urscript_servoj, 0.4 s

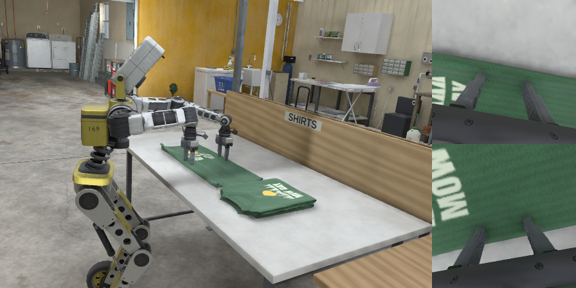R joints 97 -16 -111 70 -76 71 62, 388 146 829, 0 0 -100, 33 -94 0, 60. L joints 88 25 -102 52 -83 79 45, 591 223 830, 0 0 -100, 33 -94 0, 60. Torso joints 348. Base. Camera 107 -1736 1465, 21 94 -27, 98 -20 8
servoj([1.6852, -0.2793, -1.9389, 1.2146, -1.3198, 1.2428, 1.0907]) # right
rq_move(117) # right
servoj([1.5420, 0.4392, -1.7745, 0.9066, -1.4570, 1.3826, 0.7932]) # left
rq_move(117) # left
set_torso([0.348])
set_base([0.000, 0.000, 0.0000])

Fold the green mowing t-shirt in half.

servoj([1.6604, -0.2868, -1.9565, 1.1979, -1.3326, 1.2255, 1.0860]) # right
servoj([1.5190, 0.4353, -1.7779, 0.9009, -1.4643, 1.3601, 0.7929]) # left
set_base([0.000, 0.000, 0.0004])
